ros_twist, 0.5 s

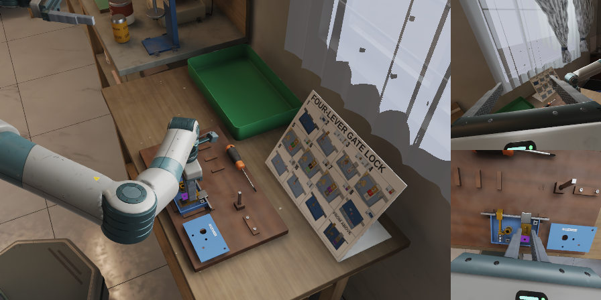R 489 -496 68, 1 0 -100, -43 -90 0, 24. L 556 -101 513, 56 -83 -7, -83 -55 -12, 128. Base. Camera -51 -1135 1125, 51 47 -72, 67 -74 0

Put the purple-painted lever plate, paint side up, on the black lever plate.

right_twist: {linear: {x: -0.001, y: 0.001, z: -0.007}, angular: {x: 0.00, y: 0.00, z: 0.02}}
right_gripper: {position: 0.000}
left_twist: {linear: {x: 0.000, y: 0.000, z: 0.000}, angular: {x: 0.00, y: 0.00, z: 0.00}}
left_gripper: {position: 0.128}
cmd_vel: {linear: {x: 0.000, y: 0.000}, angular: {z: 0.000}}
